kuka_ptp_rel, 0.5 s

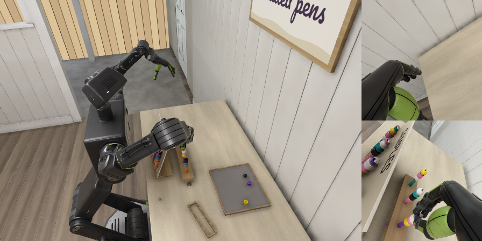R joints 135 22 -139 123 -42 13 156, 356 -11 152, -1 0 -100, 21 98 -1, 3, tips 14 38 124, 24 54 125, 6 58 125, -10 43 56, -22 42 51. L joints 90 93 -44 116 -88 99 -151, 339 431 348, 0 0 -100, -99 -10 0, 96, tips 15 12 123, 21 -106 124, 4 -106 125, -13 -107 122, -28 -104 102. Torso joints 415. Base. Camera 205 -893 1035, 13 78 -62, 98 -20 -5

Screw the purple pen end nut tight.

R: PTP_REL {A1 5.32, A2 -5.48, A3 -5.42, A4 2.90, A5 4.19, A6 -8.03, A7 5.09}
R: GRIP(0.0)
L: PTP_REL {A1 0.04, A2 -0.18, A3 0.06, A4 0.21, A5 -0.07, A6 0.16, A7 0.29}
